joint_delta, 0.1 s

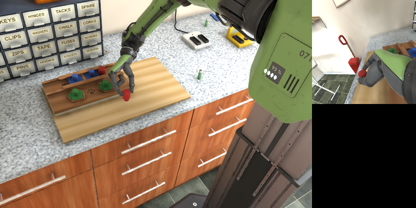R joints -53 64 63 63 104, 191 -468 1004, 13 79 -60, 99 -16 0, 13, tips 15 27 124, 15 65 125, 6 45 63, -10 43 55. Torso joints 913. Base. Camera 600 177 1722, -46 -53 -71, -80 59 8

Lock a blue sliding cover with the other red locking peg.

R512513482512517487t501510497i502490498m500500500r500500500 B500500500
